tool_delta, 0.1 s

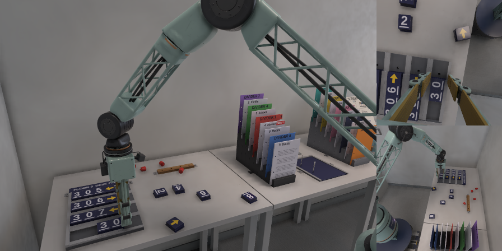R -227 578 751, 0 100 0, 39 0 -92, 59. Base. Camera 639, 0 31 95, 100 0 0

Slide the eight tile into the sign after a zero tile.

R564503498500500498500 B500500500
